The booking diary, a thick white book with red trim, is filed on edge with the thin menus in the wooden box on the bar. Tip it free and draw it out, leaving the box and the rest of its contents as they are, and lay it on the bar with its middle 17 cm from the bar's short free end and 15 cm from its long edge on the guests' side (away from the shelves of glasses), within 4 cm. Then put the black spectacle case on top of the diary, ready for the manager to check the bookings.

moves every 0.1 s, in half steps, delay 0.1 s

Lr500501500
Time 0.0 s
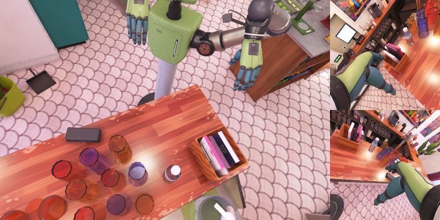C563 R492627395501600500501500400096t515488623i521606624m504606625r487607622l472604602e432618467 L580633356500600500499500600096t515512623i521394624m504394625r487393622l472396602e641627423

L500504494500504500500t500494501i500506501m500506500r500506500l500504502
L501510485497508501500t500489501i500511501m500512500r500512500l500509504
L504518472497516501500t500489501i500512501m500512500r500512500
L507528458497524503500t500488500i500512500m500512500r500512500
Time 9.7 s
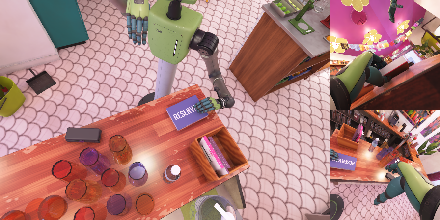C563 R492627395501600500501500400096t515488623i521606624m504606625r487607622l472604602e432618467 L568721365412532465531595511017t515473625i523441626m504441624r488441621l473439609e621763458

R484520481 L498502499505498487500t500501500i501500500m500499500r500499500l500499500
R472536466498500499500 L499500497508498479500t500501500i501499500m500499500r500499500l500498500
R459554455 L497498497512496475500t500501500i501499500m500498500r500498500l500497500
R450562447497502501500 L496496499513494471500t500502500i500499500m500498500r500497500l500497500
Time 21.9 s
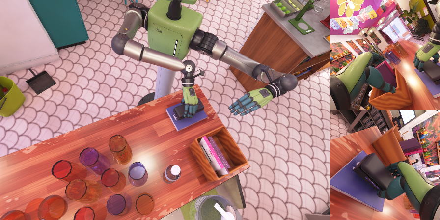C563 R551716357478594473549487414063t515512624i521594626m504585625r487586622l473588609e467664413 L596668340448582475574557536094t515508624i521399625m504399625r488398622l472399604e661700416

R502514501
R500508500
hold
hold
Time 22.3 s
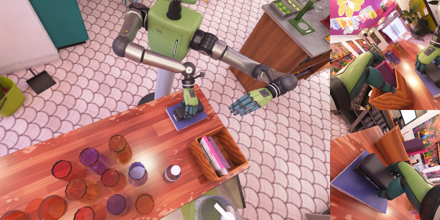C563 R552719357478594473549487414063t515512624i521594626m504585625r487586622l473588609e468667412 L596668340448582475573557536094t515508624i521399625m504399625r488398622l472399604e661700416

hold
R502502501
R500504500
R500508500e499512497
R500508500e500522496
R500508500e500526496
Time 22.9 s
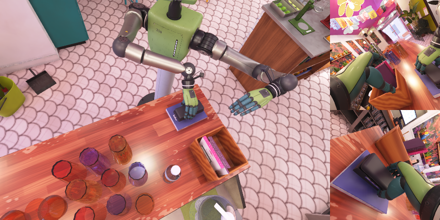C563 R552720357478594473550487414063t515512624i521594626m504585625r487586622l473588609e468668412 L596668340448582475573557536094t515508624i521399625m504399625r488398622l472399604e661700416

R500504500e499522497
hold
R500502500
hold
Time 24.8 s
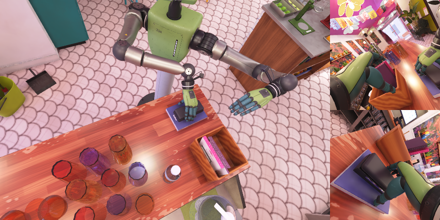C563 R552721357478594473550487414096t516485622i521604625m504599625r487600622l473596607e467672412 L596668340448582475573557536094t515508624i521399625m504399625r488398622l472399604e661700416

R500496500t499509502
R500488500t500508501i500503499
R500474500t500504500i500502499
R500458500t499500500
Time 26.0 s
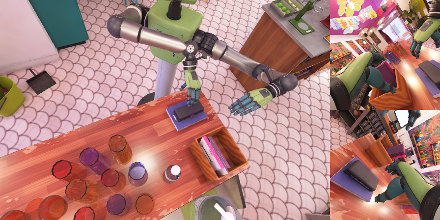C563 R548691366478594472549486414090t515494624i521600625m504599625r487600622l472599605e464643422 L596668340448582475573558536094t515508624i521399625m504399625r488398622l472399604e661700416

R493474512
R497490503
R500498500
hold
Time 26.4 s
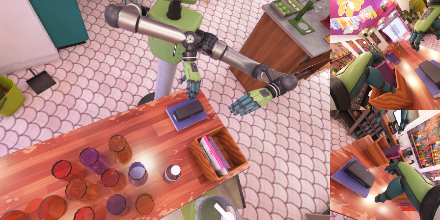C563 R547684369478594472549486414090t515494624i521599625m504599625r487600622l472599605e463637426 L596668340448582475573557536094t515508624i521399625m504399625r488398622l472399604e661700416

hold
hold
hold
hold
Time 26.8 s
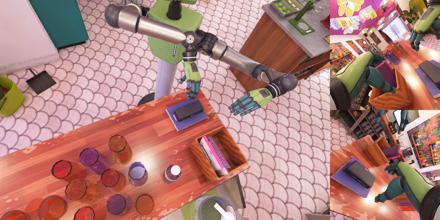C563 R547684369478594473549486414090t515494624i521599625m504599625r487600622l472599605e463637426 L596668340448582475573557536094t515508624i521399625m504399625r488398622l472399604e661700416

hold
hold
hold
hold
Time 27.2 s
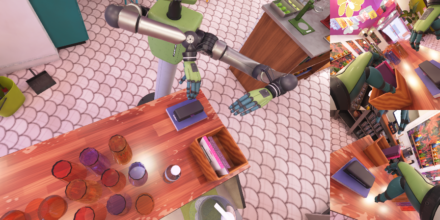C563 R547684369478594473549486414090t515494624i521599625m504599625r487600622l472599605e463637426 L596668340448582475573557536094t515508624i521399625m504399625r488398622l472399604e661700416

done
